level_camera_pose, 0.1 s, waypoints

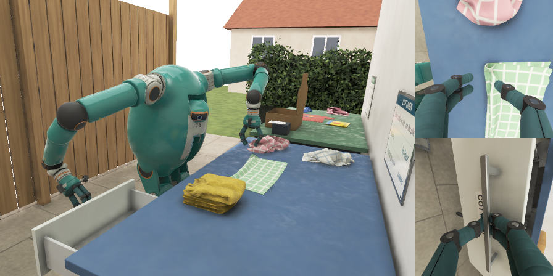R -431 553 957, 68 65 -35, 59 -76 -28, 0, tips 0 -2 143, 12 3 146, -12 3 146. L 238 386 1380, 2 100 1, 88 -1 -47, 36, tips 0 27 145, 12 -26 147, -12 -26 146. Base. Camera 1290, 1 26 97, 100 -4 0
R392638489568565465559424472000t500500500i500500500m500500500 L559596595502600501588499453036t500500500i500500500m500500500 B500500500

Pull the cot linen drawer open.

R387638492567566466560425471000t500517489i500482490m500484491 L559596595502600501589499454036i500499500m500499500
